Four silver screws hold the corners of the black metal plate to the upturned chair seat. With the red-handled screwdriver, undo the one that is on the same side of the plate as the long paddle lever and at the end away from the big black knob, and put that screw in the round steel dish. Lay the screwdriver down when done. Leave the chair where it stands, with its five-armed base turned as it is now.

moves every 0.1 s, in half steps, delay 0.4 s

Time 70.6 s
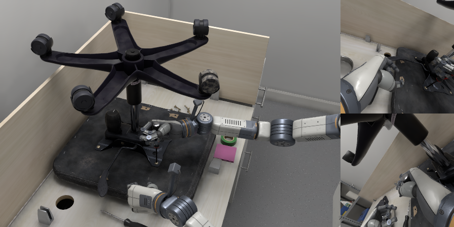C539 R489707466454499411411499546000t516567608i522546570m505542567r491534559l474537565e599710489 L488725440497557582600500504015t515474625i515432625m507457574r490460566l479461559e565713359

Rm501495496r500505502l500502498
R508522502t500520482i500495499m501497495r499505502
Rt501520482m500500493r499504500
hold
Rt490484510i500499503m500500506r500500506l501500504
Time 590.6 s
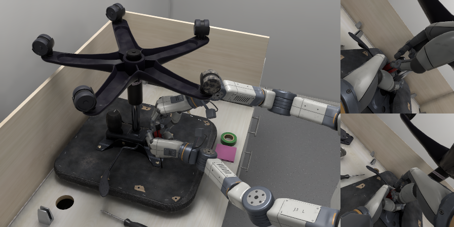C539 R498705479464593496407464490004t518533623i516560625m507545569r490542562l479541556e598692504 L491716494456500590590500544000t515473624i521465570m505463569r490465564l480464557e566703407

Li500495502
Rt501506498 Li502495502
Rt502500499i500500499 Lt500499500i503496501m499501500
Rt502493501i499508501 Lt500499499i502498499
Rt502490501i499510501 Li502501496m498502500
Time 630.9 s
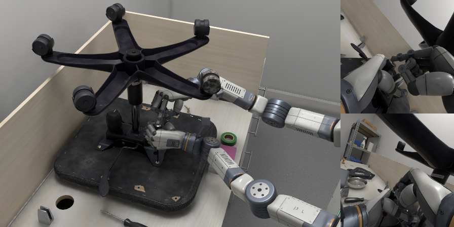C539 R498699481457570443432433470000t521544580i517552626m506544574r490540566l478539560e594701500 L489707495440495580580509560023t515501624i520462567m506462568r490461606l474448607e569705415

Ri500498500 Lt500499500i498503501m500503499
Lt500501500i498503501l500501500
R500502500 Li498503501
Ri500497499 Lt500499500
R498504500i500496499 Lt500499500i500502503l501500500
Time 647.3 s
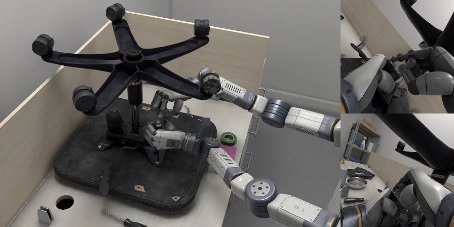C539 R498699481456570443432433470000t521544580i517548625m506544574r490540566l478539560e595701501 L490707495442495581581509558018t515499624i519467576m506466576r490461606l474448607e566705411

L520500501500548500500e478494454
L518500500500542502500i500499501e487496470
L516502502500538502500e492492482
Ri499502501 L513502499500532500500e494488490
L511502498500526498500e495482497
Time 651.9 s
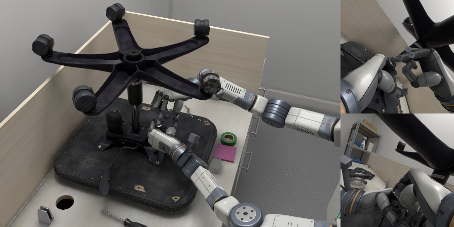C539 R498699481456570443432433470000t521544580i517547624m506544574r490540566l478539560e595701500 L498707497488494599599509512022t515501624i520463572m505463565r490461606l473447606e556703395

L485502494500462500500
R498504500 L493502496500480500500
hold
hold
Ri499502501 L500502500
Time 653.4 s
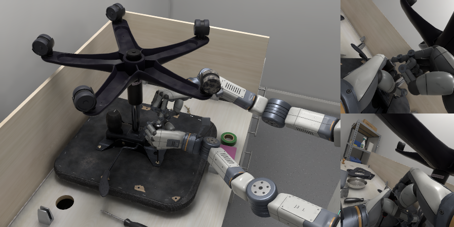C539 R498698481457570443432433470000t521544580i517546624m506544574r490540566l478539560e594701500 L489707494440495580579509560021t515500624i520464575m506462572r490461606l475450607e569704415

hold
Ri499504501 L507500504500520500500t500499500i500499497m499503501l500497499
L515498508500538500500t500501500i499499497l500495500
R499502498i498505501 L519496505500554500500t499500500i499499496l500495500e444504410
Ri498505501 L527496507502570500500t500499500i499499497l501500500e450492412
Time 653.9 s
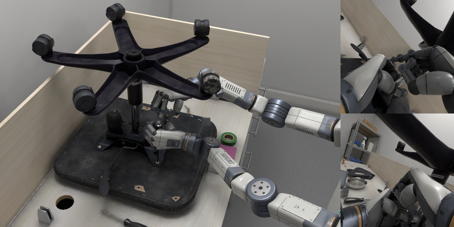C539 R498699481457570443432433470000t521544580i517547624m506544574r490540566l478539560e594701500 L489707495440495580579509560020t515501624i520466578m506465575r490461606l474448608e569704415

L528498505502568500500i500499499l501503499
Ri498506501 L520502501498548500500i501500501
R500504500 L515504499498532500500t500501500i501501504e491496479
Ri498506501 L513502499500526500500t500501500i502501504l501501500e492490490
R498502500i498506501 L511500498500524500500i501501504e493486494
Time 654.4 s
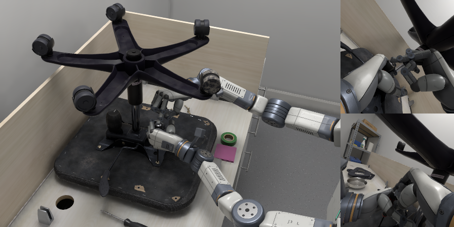C539 R498699481457570443432433470000t521544580i517548625m506544574r490540566l478539560e594701500 L496706497481494598598509519019t515500624i519465573m505468576r490461606l474445607e558705397

L508500500500524500500t500499500i500501502e496480501
L508502500500526500500i499501500e496472509
L508500500500518500500i498501496e496478509
Ri498505501 Lt500501500i497500494
Lt500501500i497500494
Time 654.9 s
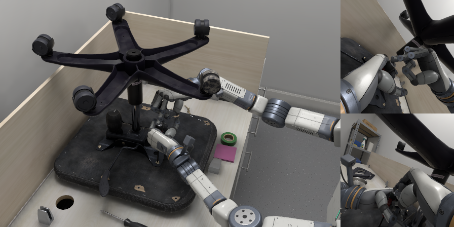C539 R498699481457570443432433470000t521544580i517550625m506544574r490540566l478539560e594701500 L501707496510495599599509490018t515500624i521465578m505468576r490461606l474447607e555703391

L500500500500500500500i499499496
R500500500i499500500 Li501500501m501499500
Ri500498499 Lt500499500i502501503m501498500
R500500500i500497499 Lt500499500i502501504
R500502500 L502500499500508500500t500501500
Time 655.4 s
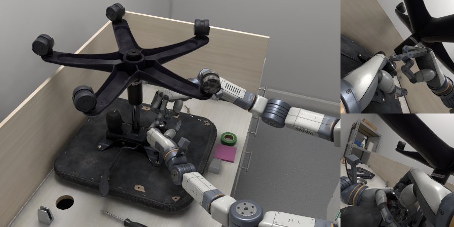C539 R498699481457570443432433470000t521544580i517551625m506544574r490540566l478539560e594701500 L502707496520495598598509480018t515500625i517466573m505468576r490461606l474447607e554699392

L507502496500522500500t500501500
L512500495502532500500t500500499
R500502500 L514500495500534498500t500499500
L511500498499522498500
R500502500
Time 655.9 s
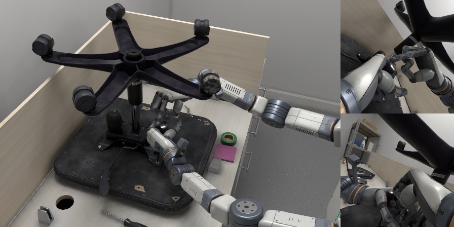C539 R498699481457570443432433470000t521544580i517548625m506544574r490540566l478539560e594701500 L503707496524495597597510476019t515500625i519467576m506466577r490461606l474447607e554698392

R500502500 Lt500501500
Lt500500499
Lt500500499
R500494500 Lt500499500
R502488500
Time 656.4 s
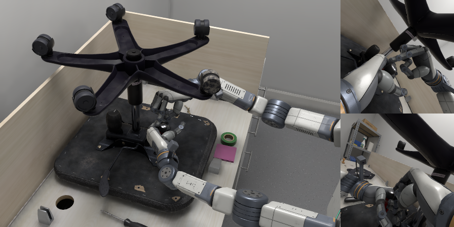C539 R498700481457570443432433470000t521544580i517548625m506544574r490540566l478539560e594701500 L506707495542495590590509458018t515500625i520467576m506466577r490461606l474447607e557697401

R506486501
R510488502
R516494504
R517500504
R514504503 Lt500501500
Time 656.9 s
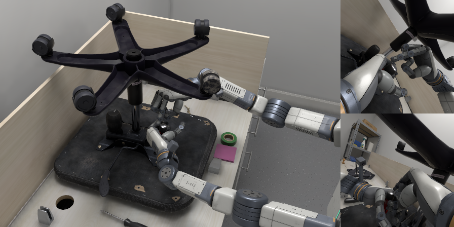C539 R499698481457570443432433470000t521544580i517548625m506544574r490540566l478539560e595701501 L506707495542495591591509459018t515499624i520467576m506466577r490461606l474447607e557697401

R508504502
hold
hold
hold
hold
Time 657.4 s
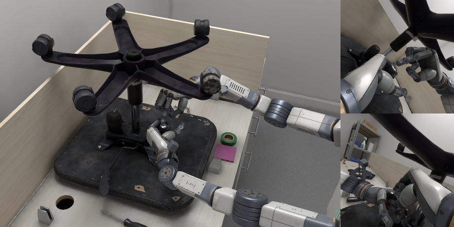C539 R502698482457570443432433470000t521544580i517548625m506544574r490540566l478539560e598703503 L506707495542495591591509459018t515500624i520467576m506466577r490461606l474447607e557697400

R500502500
R500504500
R500504500
R500504500
hold
R500504500i500499500
hold
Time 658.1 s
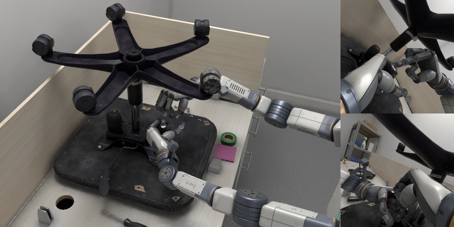C539 R502698482457570443432433470000t521544580i517548625m506544574r490540566l478539560e598704503 L506707495542495591591509459019t515500624i520467576m506466577r490461606l474447607e557697400

R498504500
hold
R494504501500500500500
R490504500
R488504499
R489504502
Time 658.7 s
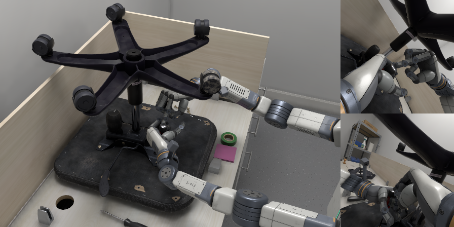C539 R502699482456570443432433470000t521544580i517548624m506544574r490540566l478539560e598704503 L506707495542495591591509459019t515500624i520467576m506466577r490461606l474447607e557697401

R489504502 L500500500
R489504502
hold
Ri500501500
R498506500
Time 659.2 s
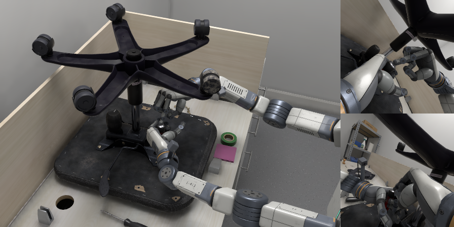C539 R500699482456569443432433470000t521544580i517548624m506544574r490540566l478539560e595702501 L506707495542495591591509459019t515500624i520467576m506466577r490461606l474447607e557697400

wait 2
Li500499498
Ri499503501 Li500499496m499500494
hold
R498504501i499503501 Li500499496m500500494
Ri499503501 Li500498497m500498496
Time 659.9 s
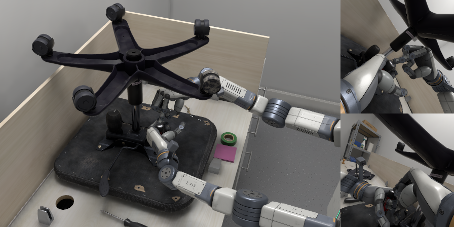C539 R499698482456569443433433470000t521544580i518546624m506544574r490540566l478539560e595701501 L506707494542495591590509458019t515500624i520466576m506466577r490461606l474447607e557697400

R498506500 Li500498497
Li500498498m500497498
R500502500 Li501498498m500497498
Li501498498m500498497
R498504500 Li501498498m500498497
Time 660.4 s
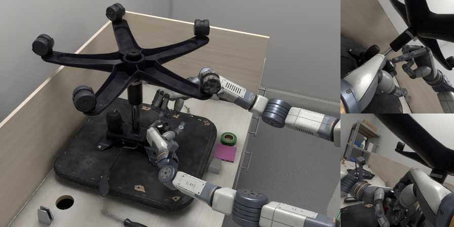C539 R499699482456570443432433470000t521544580i517548625m506544574r490540566l478539560e595701501 L506707494542495590590509458020t515500624i520464570m505465569r490461606l474447607e557697400

Li500498497m500498496
hold
Ri500499500 Lt500501500i499498497m500498496
hold
Ri500498499
hold
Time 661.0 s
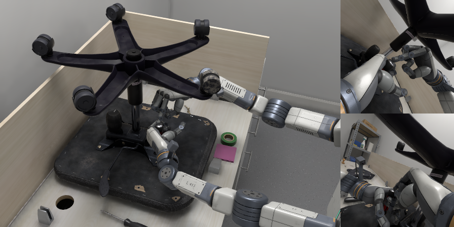C539 R499699482456570443432433470000t521544580i517550625m506544574r490540566l478539560e595701501 L506707494542495590590509458023t515501624i520462568m505463567r490461606l474447607e557697400

hold
Ri500501500 L493502502500490500500
Ri500501501 L489500503502476500500
Ri500501501 L486500505502468500500e482494463
Ri501495499 L488502505500470500500
R500502500i501494498 L490502506498472500500
Ri501494498 L489502503500472500500e501534486
R500504500 L489500502502474500500e505534495
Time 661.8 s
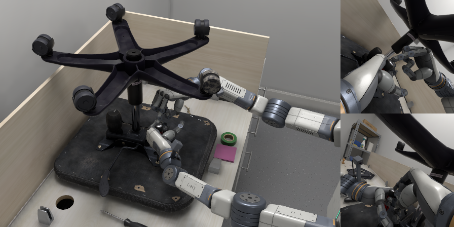C539 R499699482456570443432433470000t521544580i517552625m506544574r490540566l478539560e595701501 L504707495532494595595510469024t515501624i519462568m505463567r490461606l474447607e555696397

L487500501501472502500e508524502
Ri500497499 L485500501500468500500e506514510
R500504502 L485500503500464500500t499502500i501498497m500497498e508508518
L483502502500462500500t499501500i502498497
L480500499500454500500t500499500
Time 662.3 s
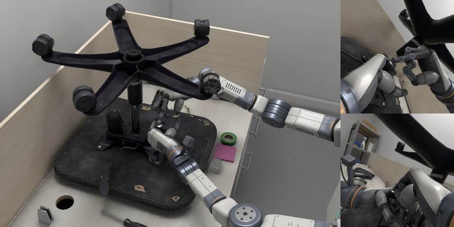C539 R499699482456569443433433470000t521544580i518548625m506544574r490540566l478539560e595701501 L500707497504494600599509496024t515502624i519462568m505463567r490461606l474447607e555703392

R500504500 L474500496500442500500t500497500i502499496
L475500494500440500500i501499496m500498497
L479502493500448498500t500502500i500499496m500498496
L487502495500464498500
L495502497500482500500
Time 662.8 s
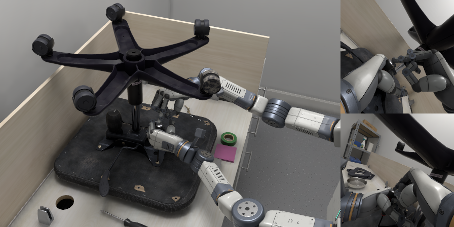C539 R499699482456569443432433470000t521544580i517548625m506544574r490540566l478539560e595701501 L493707496464494593593510536024t515501624i521462567m506463567r490461606l474447607e559704401

hold
hold
hold
Lt500501499i500502503m500501505
Lt500500499m500499507
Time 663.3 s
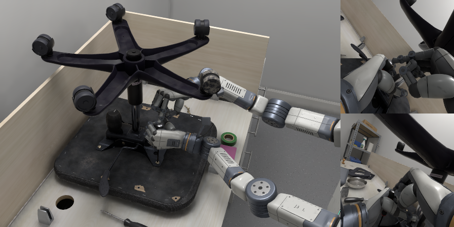C539 R499699482456570443432433470000t521544580i517547624m506544574r490540566l478539560e595701501 L490707494440495580579510560025t515503625i521463566m506462567r490461606l474447607e569704414

Li500501504m500499508
Lt500502500i500501504m500500505
R500502500i500498499 Lt500500501m500503502
L500500502t500498501i499502503m500503500
R498504500 Lt500496500i499501502m500502498
hold
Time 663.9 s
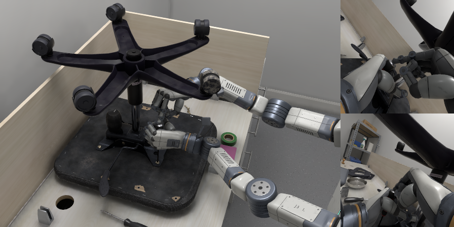C539 R499699482456569443432433470000t521544580i517547624m506544574r490540566l478539560e595701501 L489707494440495580579509560025t515503624i521465570m506462573r490461606l474447607e569704414

Lt500502499m500500499
Lt500501500
R500502498i500501500 Lt500499500
hold
R498504500
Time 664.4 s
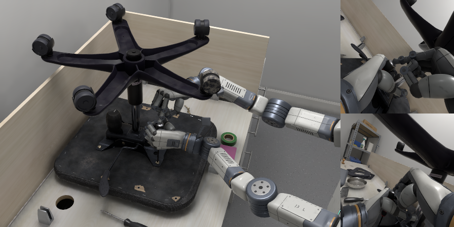C539 R499698482456570443432433470000t521544580i518545624m506544574r490540566l478539560e595701501 L489707494440495580579509560020t515501624i520466574m506465574r490461606l474447607e569704415

Lt500500501
Ri499502500
Lt500499500
hold
Ri499503501 L502500500
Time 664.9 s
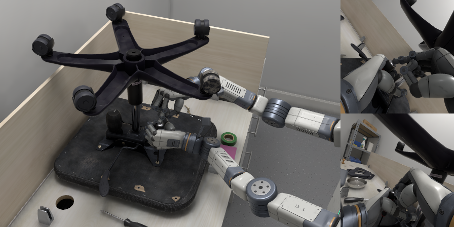C539 R499698482456570443432433470000t521544580i518545624m506544574r490540566l478539560e595701501 L490707495440495580579509560019t515500624i520466574m506465574r490461606l474447607e569704415

Lt500501500
Ri499503501 Lt500501500
Ri499504501
hold
hold
Ri499504501 L505498505500516500500t500499500
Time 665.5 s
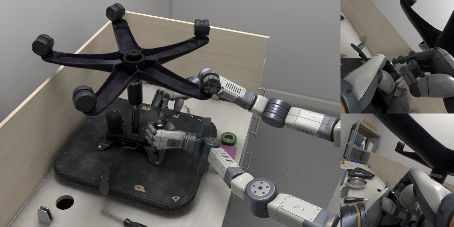C539 R499698482456570443432433470000t521544580i517547624m506544574r490540566l478539560e594701501 L490707495440495580579509560019t515500624i520466574m506465574r490461606l474447607e569704414

L513498507500534500500t500501500
Ri499505501 L517498504500550500500t500501500
L523498506500560500500t500499500
Ri499505501 L524498504500556500500t500499500
L520500501500548500500
Ri499505501 L518500500502542500500e489496470
L515502499500536500500t500501500e492492482
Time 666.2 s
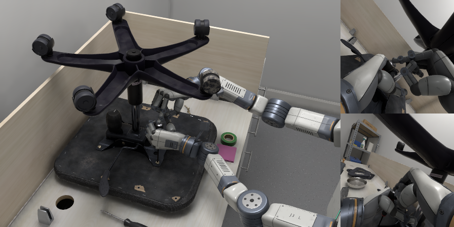C539 R499699482456570443432433470000t521544580i517548625m506544574r490540566l478539560e595701501 L494707496465495593593509536020t515501624i520466574m506465574r490461606l474447607e558706399

Ri499506501 L511502498500530500500i499499500e494490490
R500502500 L509502498500526500500t501500500i499499499e495486497
L510502500500524500500t500499500
Ri499506501 L510500500500524500500i500500499
L511500498500524500500i501501500
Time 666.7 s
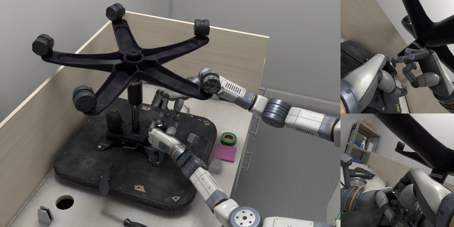C539 R499699482456570443432433470000t521544580i517549625m506544574r490540566l478539560e595701501 L500706497502494600600509499019t515500625i520466574m506465574r490461606l474447607e555705391

L511500497500530498500t500501500i501502500
L514500495500536498500t500501500i502502501
R500502500 L514498495500530498500t500500499i501502501
Ri499505501 L509500498t500499500
Li499500500
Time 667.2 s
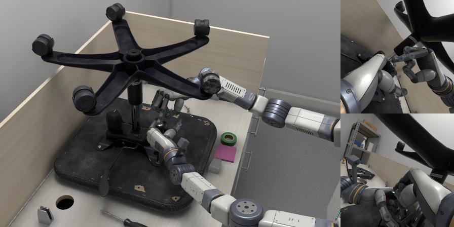C539 R499699482456570443432433470000t521544580i517550625m506544574r490540566l478539560e595701501 L503707496526495596596510474019t515499625i520465574m506465574r490461606l474447607e555696395

L500502500500500500500t500500501i498498499
R498504500 Lt500501500i498497499
Ri499503500 Lt500500499i499499499
R500502500 Lt500500499
Ri500498500 Li501501500
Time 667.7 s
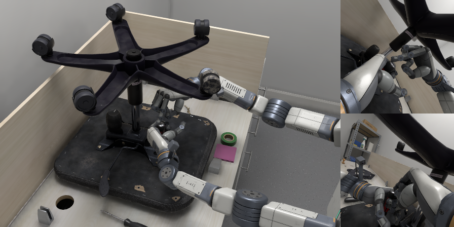C539 R499699482456570443432433470000t521544580i517551625m506544574r490540566l478539560e595701501 L506707495542495590590509458018t515500624i520467575m506465574r490461606l474447607e557697400

R500500500i500498499
Lt500499500
R500498500i500499500
R500492500i500498499
R502488499i500498500 Lt500501500
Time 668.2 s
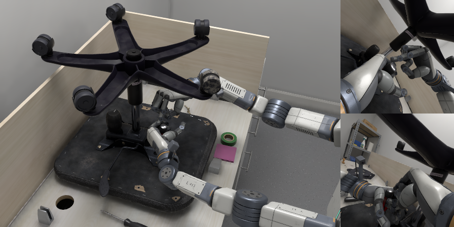C539 R499699482456570443432433470000t521544580i517550625m506544574r490540566l478539560e595701501 L506707495542495590590509458019t515500624i519466574m506465574r490461606l474447607e557697400

R507490498i500499500
R511494497i500501501
R513498497
R511500497
R509502498
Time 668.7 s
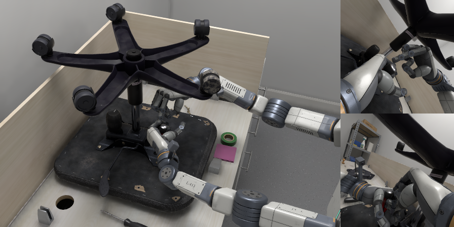C539 R499698482456570443432433470000t521544580i517547624m506544574r490540566l478539560e595701501 L506707495542495591590509458018t515499624i520466574m506465574r490461606l474447607e557697400

R504504499
R502504500
hold
hold
hold
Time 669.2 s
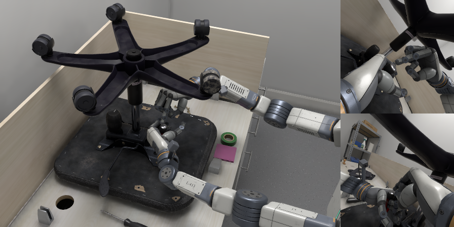C539 R502697481456570443432433470000t521544580i517548624m506544574r490540566l478539560e597703503 L506707495542495591590509458019t515500624i520466574m506465574r490461606l474447607e557697400

hold
R500502500
hold
R500504500
R500504498
R500506498
R500506500 Lt500501500
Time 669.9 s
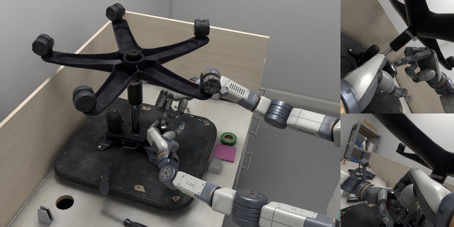C539 R502698481456570443432433470000t521544580i517548624m506544574r490540566l478539560e598704503 L506707495542495591590509458019t515500624i520466574m506465574r490461606l474447607e557697400

Lt503503500
R498504501 Lt500501500
R496504501i500498499 Lt500499500
R494504499
R494506501
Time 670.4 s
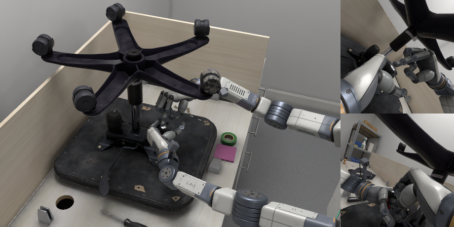C539 R502699481456570443432433470000t521544580i517549625m506544574r490540566l478539560e598705503 L506707495542495591590510458020t515501624i520466574m506465574r490461606l474447607e557697400

R491506502i499501500
R490504500
R490504500i499501501
R492504500i499502501
R494504501i500496499
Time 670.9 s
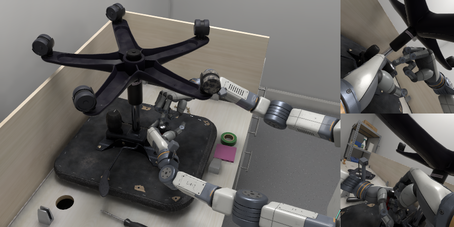C539 R501699481456569443433433470000t521544580i517549625m506544574r490540566l478539560e597704502 L506707495542495591590510458019t515500624i520466574m506465574r490461606l474447607e557697400

Ri500498499
Ri501495498
hold
R498508500
Ri500498499
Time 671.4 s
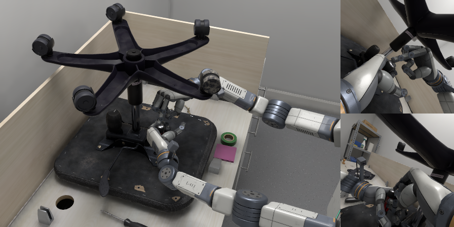C539 R499699481456569443433433470000t521544580i517548625m506544574r490540566l478539560e595702501 L506707494542495590590510458019t515500624i520466574m506465574r490461606l474447607e557697400

hold
Li500498497m500500495
hold
R498508500 Li500498497m500499495
R498506500i500499500 Li500498497m500498496
Ri499500500 Li500498497
Ri499502501 Li500498497m500498496
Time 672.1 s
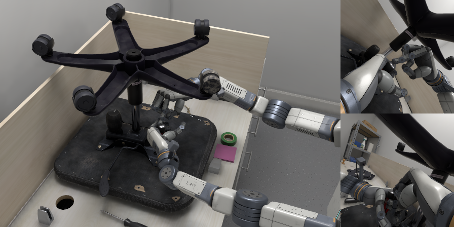C539 R499698481456569443433432470000t521543580i518545623m506544574r490540566l478539560e595702501 L506707495542495591590510458020t515500624i520465572m506465571r490461606l474447607e557697400

Ri499502501 Li500498497
Li500498496m499498496
hold
Lm499498497
Li501498497
